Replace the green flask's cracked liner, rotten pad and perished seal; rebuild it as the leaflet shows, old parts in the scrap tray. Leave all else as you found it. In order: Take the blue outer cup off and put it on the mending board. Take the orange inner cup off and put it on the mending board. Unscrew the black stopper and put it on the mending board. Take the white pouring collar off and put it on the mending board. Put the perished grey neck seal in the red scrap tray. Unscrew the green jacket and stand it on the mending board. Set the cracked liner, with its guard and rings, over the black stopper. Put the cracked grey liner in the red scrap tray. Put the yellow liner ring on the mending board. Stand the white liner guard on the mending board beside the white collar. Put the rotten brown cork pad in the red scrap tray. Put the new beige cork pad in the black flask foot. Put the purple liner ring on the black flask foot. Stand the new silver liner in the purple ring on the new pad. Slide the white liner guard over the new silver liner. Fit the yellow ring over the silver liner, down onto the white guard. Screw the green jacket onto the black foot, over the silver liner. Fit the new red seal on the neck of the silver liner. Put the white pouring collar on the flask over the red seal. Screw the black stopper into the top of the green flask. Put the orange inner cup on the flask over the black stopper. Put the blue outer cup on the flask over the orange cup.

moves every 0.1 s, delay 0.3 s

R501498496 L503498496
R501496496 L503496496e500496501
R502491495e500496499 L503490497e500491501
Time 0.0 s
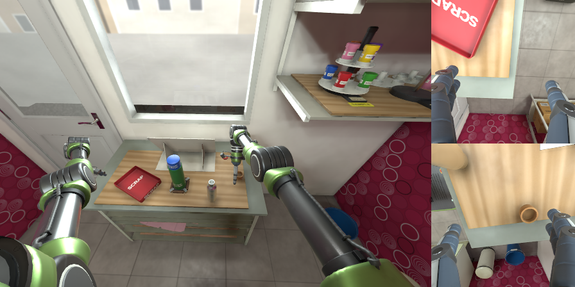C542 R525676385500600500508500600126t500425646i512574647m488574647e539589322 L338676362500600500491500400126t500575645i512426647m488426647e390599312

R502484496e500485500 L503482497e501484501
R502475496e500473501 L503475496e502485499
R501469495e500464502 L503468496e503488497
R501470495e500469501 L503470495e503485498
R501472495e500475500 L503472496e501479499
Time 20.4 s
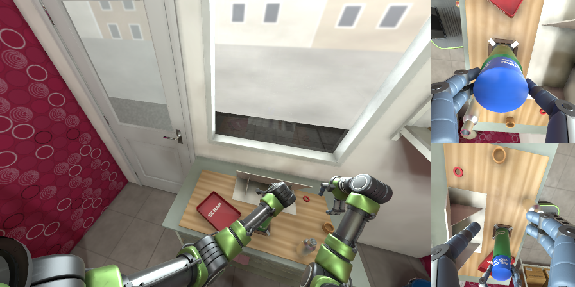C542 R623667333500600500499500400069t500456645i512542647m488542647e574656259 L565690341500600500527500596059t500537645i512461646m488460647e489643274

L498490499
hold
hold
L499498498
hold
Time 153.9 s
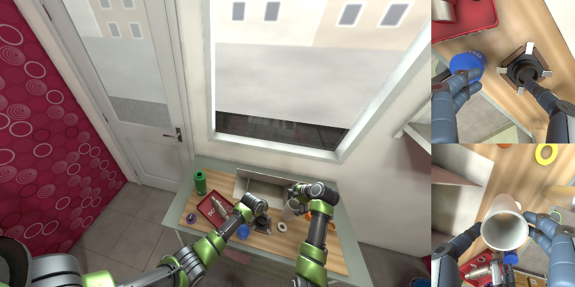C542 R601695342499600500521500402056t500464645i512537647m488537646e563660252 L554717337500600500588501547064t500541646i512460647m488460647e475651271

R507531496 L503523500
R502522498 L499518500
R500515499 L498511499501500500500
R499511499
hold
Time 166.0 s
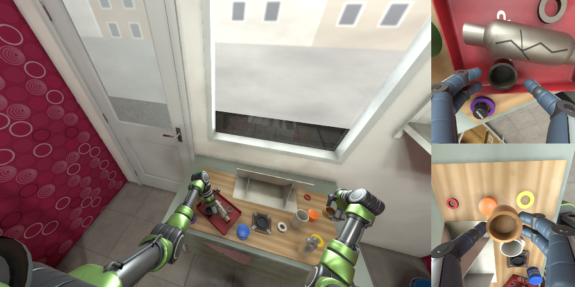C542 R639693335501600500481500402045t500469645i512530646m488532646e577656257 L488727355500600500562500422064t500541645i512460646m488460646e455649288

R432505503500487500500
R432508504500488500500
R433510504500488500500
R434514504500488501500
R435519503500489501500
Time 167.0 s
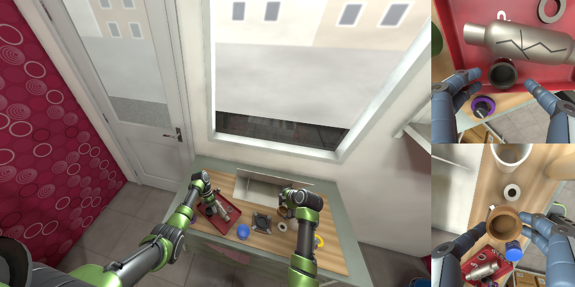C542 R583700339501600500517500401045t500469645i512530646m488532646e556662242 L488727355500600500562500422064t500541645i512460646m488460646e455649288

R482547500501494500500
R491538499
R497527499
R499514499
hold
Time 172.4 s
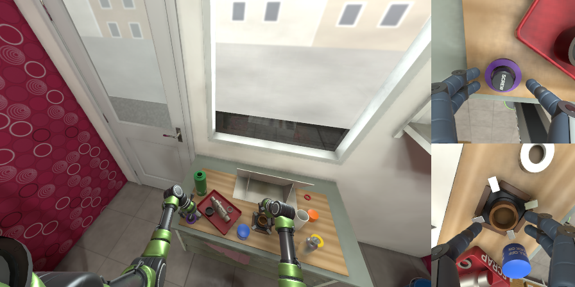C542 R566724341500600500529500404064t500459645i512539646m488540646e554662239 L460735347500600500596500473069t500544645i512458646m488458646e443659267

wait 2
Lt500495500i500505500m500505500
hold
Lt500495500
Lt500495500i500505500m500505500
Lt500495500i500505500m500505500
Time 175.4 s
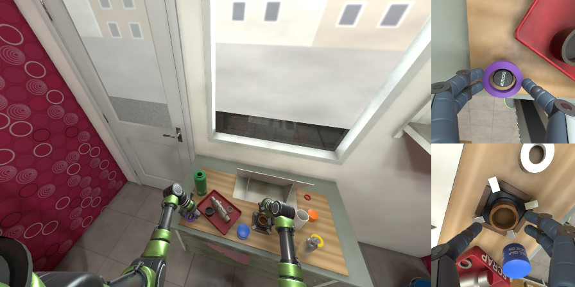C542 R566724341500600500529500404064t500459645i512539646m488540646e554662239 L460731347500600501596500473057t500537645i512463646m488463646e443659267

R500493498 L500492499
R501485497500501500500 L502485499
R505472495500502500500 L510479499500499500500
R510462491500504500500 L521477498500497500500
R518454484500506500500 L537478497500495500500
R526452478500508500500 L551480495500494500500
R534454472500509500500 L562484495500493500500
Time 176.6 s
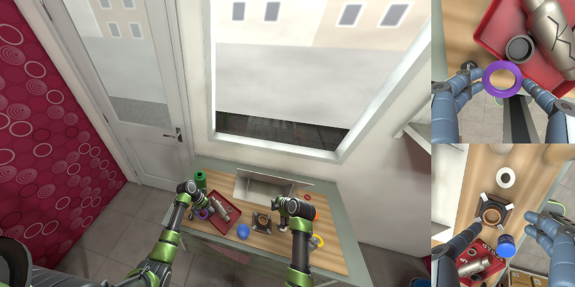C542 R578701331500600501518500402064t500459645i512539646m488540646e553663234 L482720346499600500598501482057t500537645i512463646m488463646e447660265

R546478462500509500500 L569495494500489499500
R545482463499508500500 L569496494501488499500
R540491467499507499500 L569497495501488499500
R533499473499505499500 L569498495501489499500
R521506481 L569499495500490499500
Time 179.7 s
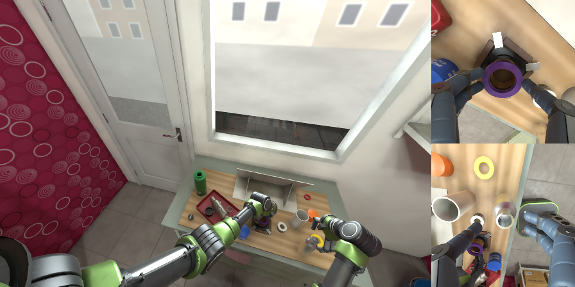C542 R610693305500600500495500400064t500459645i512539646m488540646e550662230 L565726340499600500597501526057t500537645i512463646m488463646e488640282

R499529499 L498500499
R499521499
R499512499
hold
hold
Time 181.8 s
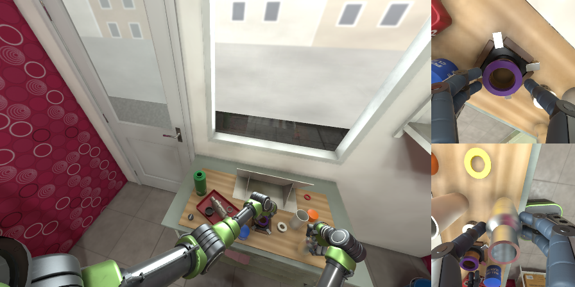C542 R610709305500600500495500400048t500467645i512532647m488532647e547662227 L565725340499600500597501525066t500542646i512459647m488459647e488640282

R499496499t500532487i500475492m500475492
R499491499t500530488
R499486499t500530489i500474492m500473492
R499482499t500529489
R499481500
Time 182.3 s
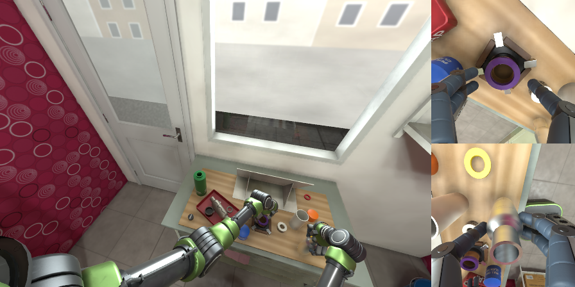C542 R610709305500600500495500400043t500471644i512531646m488532646e547662227 L565722340499600500597501525075t500547646i512455647m488455647e486642281

R499483499
R499488499
R499494499
hold
hold
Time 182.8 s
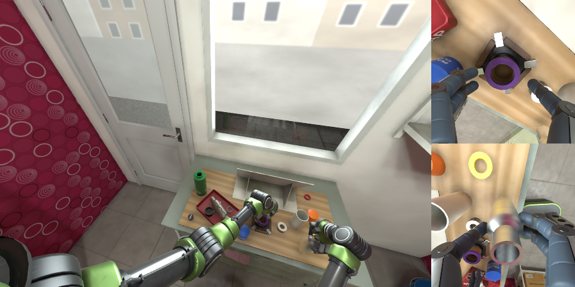C542 R610702305500600500495500400043t500471644i512531646m488531646e548662228 L565722340499600500597501525075t500547646i512455647m488455647e486642281

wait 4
R498498499
hold
hold
hold
R497492500500499500500 L497492499
R494486503500497500500 L493485500
R485477510500495500500 L482476501500499499500
R474474518499491500500 L469472501500498499500
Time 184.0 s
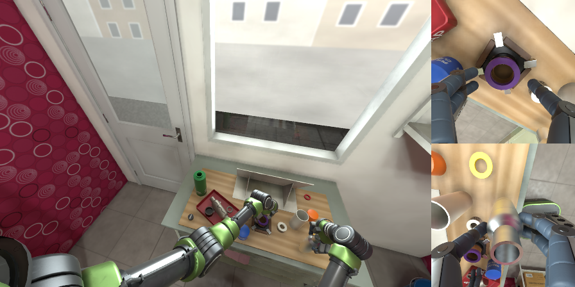C542 R609701305500600500495500400043t500471644i512531646m488531646e548662228 L565722340499600500597501525075t500547646i512455647m488455647e486642281

R462473528499488500500 L455470502500497500500
R454476534499484500500 L446471504500496500500
R450480538499482500500 L440474505500495500500
R448484539499481500500 L438477505500495500500
R448487540499480501500 L436480504500495500500
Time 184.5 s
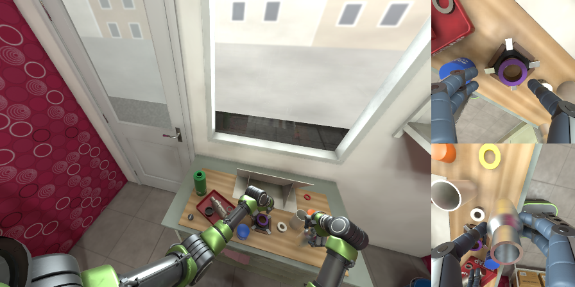C542 R602693311500600499504499400043t500471644i512531646m488531646e550662230 L556713341500600500596500527075t500547646i512455647m488455647e477648276

R448490539500480501500 L436482504500495501500
R449494538500482501500 L436485504500495501500
R451499536500484500500 L437489505500496501500
R459506530500488500500 L444497504500496500500
R470512522500491500500 L454504503
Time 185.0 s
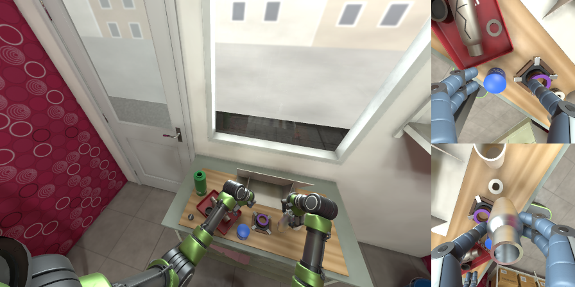C542 R581687328500600498532497405043t500471644i512531646m488531646e555662238 L531703344500600500594500534075t500547646i512455647m488455647e462656268

R482516512500495501500 L469510502
R492515505 L482511501500499501500
R498511501 L492509499
hold
R500501499
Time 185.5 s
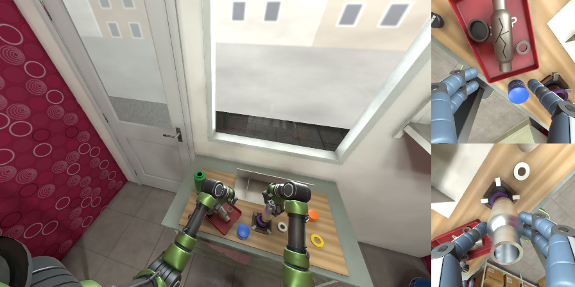C542 R566690340501600497548497412043t500471644i512531646m488531646e556661246 L509702346501600500592499539075t500547646i512455647m488455647e454659262

hold
hold
hold
hold
L501500499
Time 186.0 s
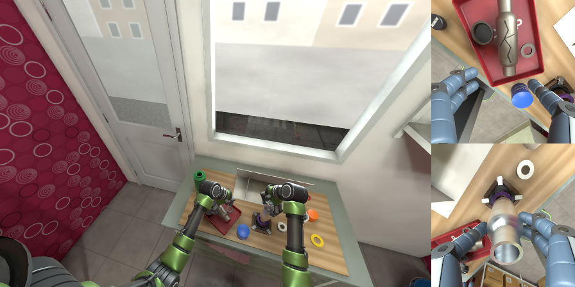C542 R565693340500600497548497413043t500471644i512531646m488531646e555661246 L507705346500600500592500539075t500547646i512455647m488455647e452660262

hold
Rt500528490i500473491
hold
hold
R499500499
R499502500501499499500
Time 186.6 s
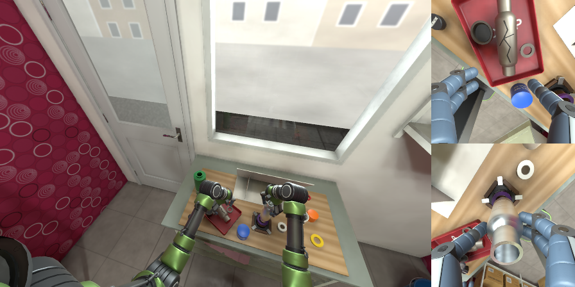C542 R565693340500600497548497413043t500471644i512531646m488531646e555661246 L507705346500600500592500539075t500547646i512455647m488455647e453660262

R499504501
R499505500
R499505500
R499505499
R499505499
R499505498
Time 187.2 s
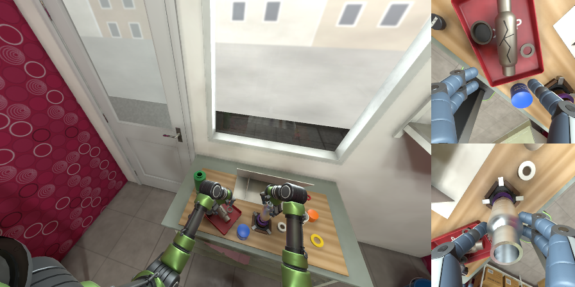C542 R565694341501600498549498413043t500471644i512530646m488531646e555662245 L507705346500600500592500539075t500547646i512455647m488455647e453660262

R500505499
R500506498
R500507499
R500508498
R500509499
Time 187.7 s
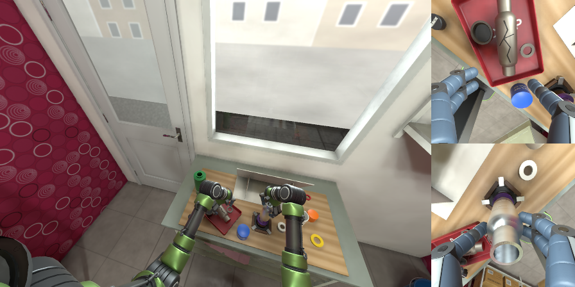C542 R565697341501600498549498413043t500471644i512530646m488531646e555662245 L507705346500600500592500539075t500547646i512455647m488455647e453660262

R500509498
R500509498
R499510498
R499510498
R499509498
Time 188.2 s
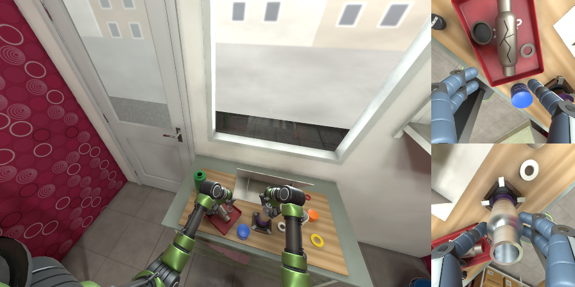C542 R565699341501600498549498413043t500471644i512530646m488531646e555662245 L507705346500600500592500539075t500547646i512455647m488455647e453660262

R500509498
R500509498
R500508498
hold
R500499499
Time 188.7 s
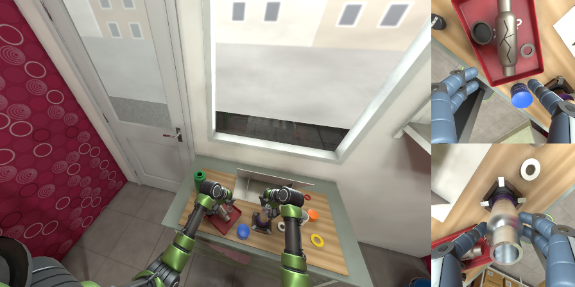C542 R565702341501600498549498413043t500471644i512530646m488531646e555662244 L507705346500600500592500539075t500547646i512455647m488455647e453660262

hold
hold
hold
hold
hold
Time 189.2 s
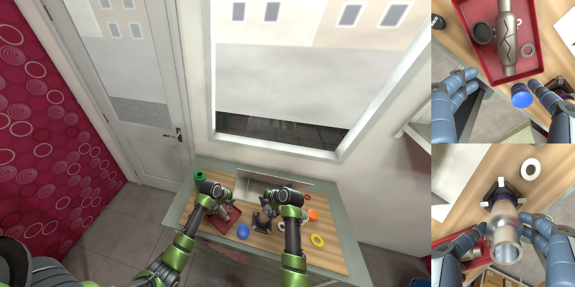C542 R565702341501600498549498413043t500471644i512530646m488531646e555662244 L507705346500600500592500539075t500547646i512455647m488455647e453660263

R499500498t500517496i500484496m500483496
Rt500503500i500497500m500497500
Rt500499500i500501500m500501500
R499499499t500498500i500503500m500503500
R499494499t500497500i500503500m500503500
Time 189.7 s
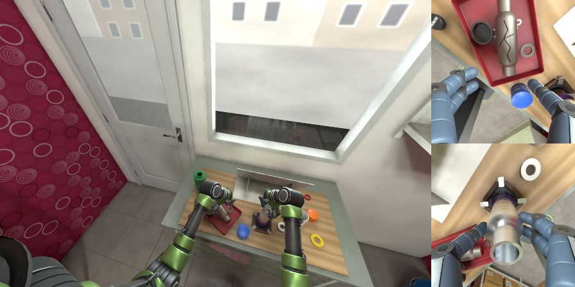C542 R565702341501600498549498413043t500470644i512530646m488531646e555662244 L507705346500600500592500539075t500547646i512455647m488455647e453660262

R499487499t500494500i500506500m500506500
R500475499t500491500i500507500m500506500
R500468499t500493501
R500469499i500503500
R499476499
R499485499
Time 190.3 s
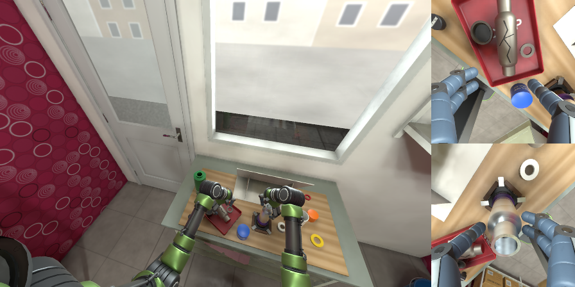C542 R565699341501600498549498413057t500463645i512537646m488537647e555662244 L507705346500600500592500539075t500547646i512455647m488455647e453660262

hold
hold
hold
hold
R502494499500501500500t500494500i500506500m500506500
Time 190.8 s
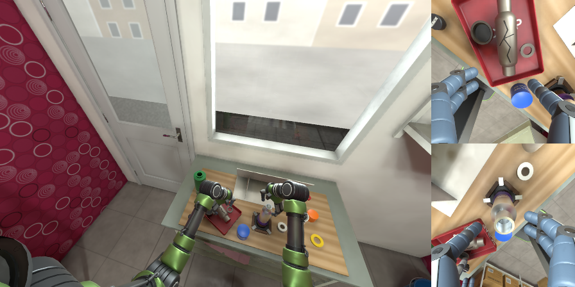C542 R565690341501600498549498413064t500459645i512539646m488540646e556661247 L507705346500600500592500539075t500547646i512455647m488455647e453660262

R506488499500502500500
R517485498500504500500
R530488497500506500500
R545495497501509500500
R556502497501512500500
R563510497501515500500
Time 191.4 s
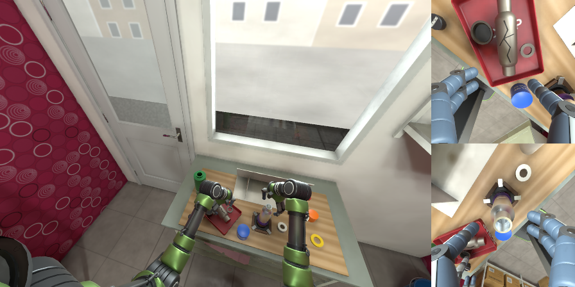C542 R567687341501600498547498412074t500454645i512544646m488545647e556661248 L507705346500600500592500539075t500547646i512455647m488455647e453660262

R565515496501516500500
R564519496501517500500
R562523496501516500500
R555527496501514499500
R545530497501511499500
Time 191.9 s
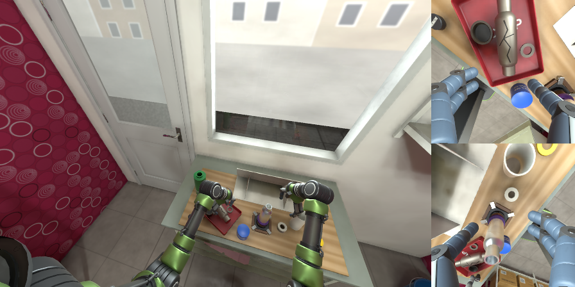C542 R590688340500600499531499405075t500453645i512545646m488545646e561660250 L507705346500600500592500539075t500547646i512455647m488455647e453660262

R530528498501508499500
R516523498500505499500
R506514498
hold
hold
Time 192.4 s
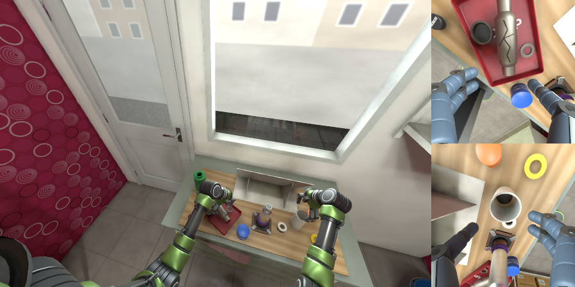C542 R612700339499600500512500401075t500453645i512545646m488545646e566659252 L507705346500600500592500539075t500547646i512455647m488455647e452660262

hold
R499505499
R500512499
R500520499
R499525499
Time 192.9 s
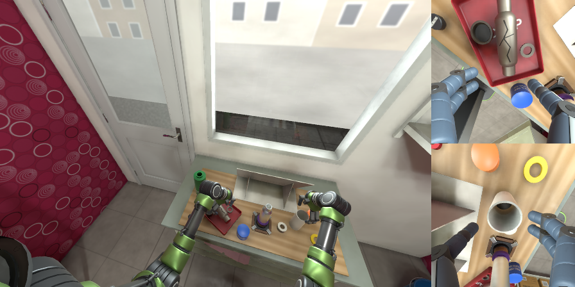C542 R614704339500600500510500400075t500453645i512545646m488545646e566659251 L507705346500600500592500539075t500547646i512455647m488455647e453660262

R499523499
R499518499
R499509499
hold
hold
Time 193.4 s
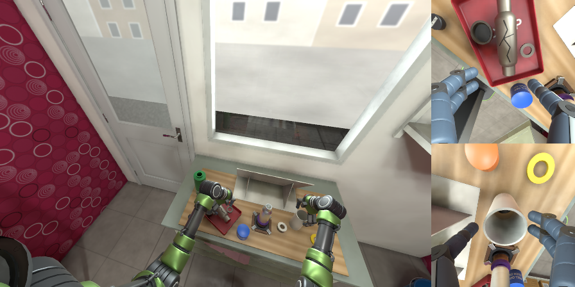C542 R614712339500600499510499400075t500453645i512545646m488545646e566660251 L507705346500600500592500539075t500547646i512455647m488455647e453660262

hold
R499499499t500504500i500495500m500496500
Rt500505500m500495500
Rt500505500i500495500m500495500
Rt500505500i500495500m500495500
Rt500505500i500495500m500495500
Rt500505500i500495500m500495500
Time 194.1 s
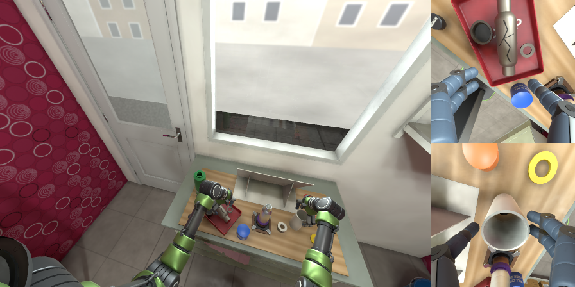C542 R614714339500600500510500400070t500456645i512542646m488543646e566660251 L507705346500600500592500539075t500547646i512455647m488455647e453660262

R499496499t500505500i500495500m500495500
R499492499t500501500i500500501m500499500
R499486499t500505500i500497500m500497500
R499483499t500511498i500492499m500493499
R499481499t500514497i500489498m500489498
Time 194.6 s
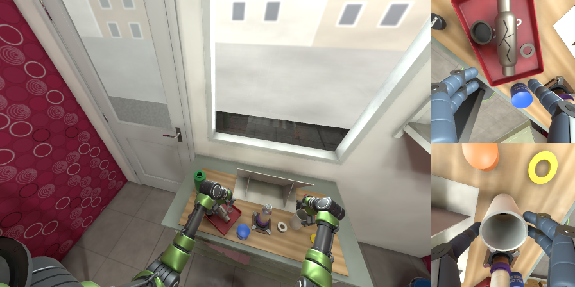C542 R614714339500600500510500400059t500461646i512537646m488537647e566660251 L507705346500600500592500539075t500547646i512455647m488455647e453660262

R499484499
R499488499t500513498i500488498m500488498
R499494499
hold
hold
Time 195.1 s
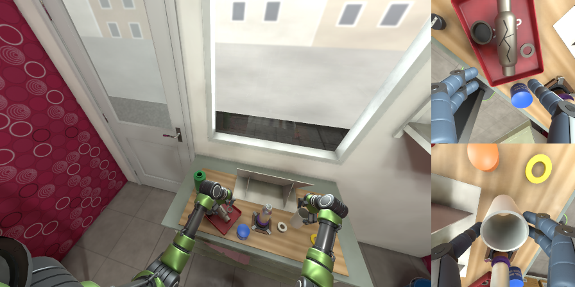C542 R614708339500600500510500400056t500464645i512537647m488537646e566660251 L507705346500600500592500539075t500547646i512455647m488455647e453660262

R498492499
R495483499
R488470500500499500500
R480460500500498500500
R472451500500496500500
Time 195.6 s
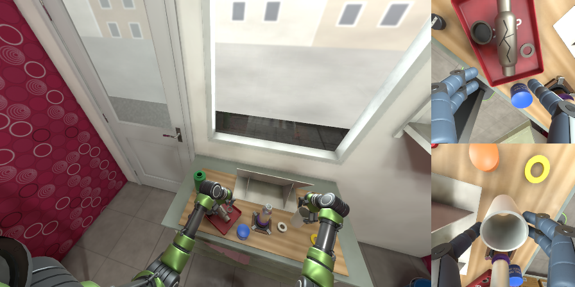C542 R614706339500600500510500400056t500463645i512536647m488537646e566660251 L507705346500600500592500539075t500547646i512455647m488455647e452660262

R466446500500495500500
R461444500500495500500
R459444501500495499500
R457446501499495500500
R456447501499494500500
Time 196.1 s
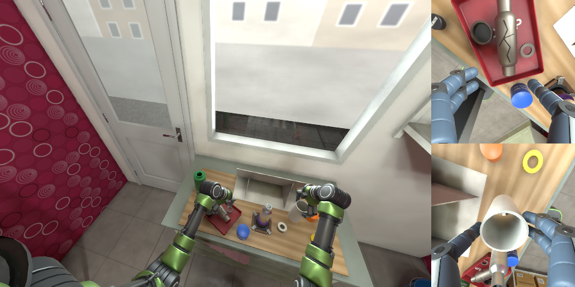C542 R604687339500600500514500401056t500463645i512536647m488537646e564660251 L507705346500600500592500539075t500547646i512455647m488455647e453660262

R455448501499494500500
R454449501500494500500
R453453501500495500500
R453459500500495500500
R457472500
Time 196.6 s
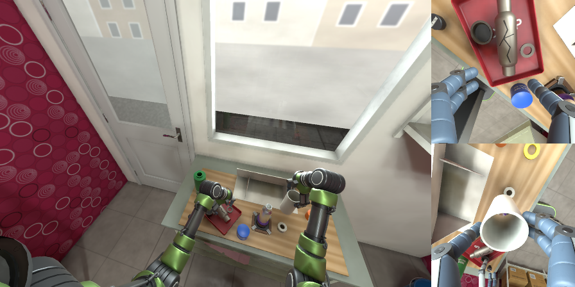C542 R586665340502600500523499403056t500463645i512536647m488537646e563659257 L507705346500600500592500539075t500547646i512455647m488455647e453660262

R464485500499497500500
R474503500
R482516500500498500500
R490522499
R495520498
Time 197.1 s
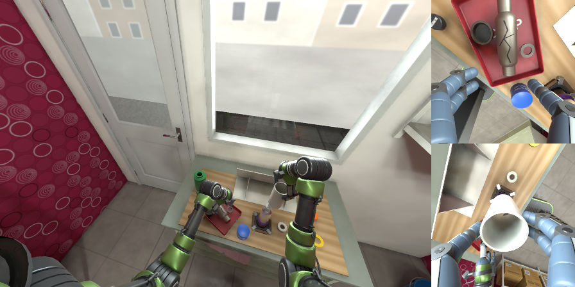C542 R569652341502600499528499404056t500463645i512536647m488537646e560657264 L507705346500600500592500539075t500547646i512455647m488455647e453660262

R498513499
hold
hold
hold
hold
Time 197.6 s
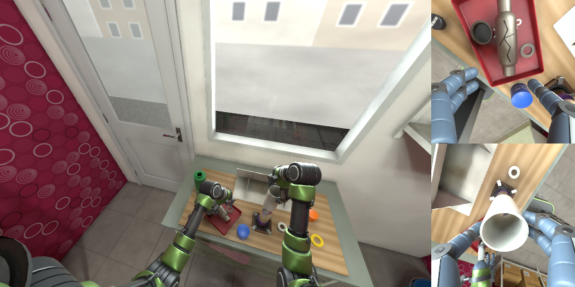C542 R565659341502600499530499404056t500463645i512536647m488537646e557658259 L507705346500600500592500539075t500547646i512455647m488455647e453660262

R500506498
R500514498
R500522498
R499525498
R499524499
R499522499
